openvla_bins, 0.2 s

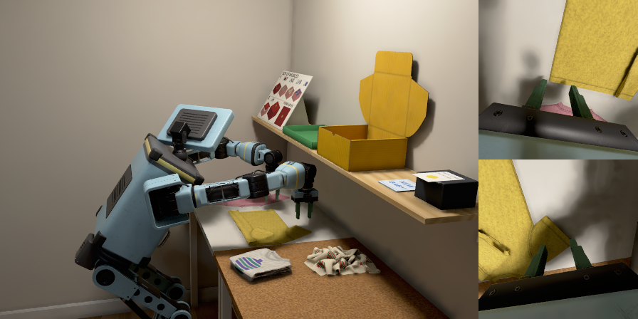R 289 252 2061, -2 97 25, 97 -5 25, 44. L 161 192 2278, -2 97 25, -97 4 -24, 44. Base. Camera 1636, 1 -97 -25

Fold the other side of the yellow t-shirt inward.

132 139 131 128 128 128 103 133 139 132 128 128 128 103 128 128 128
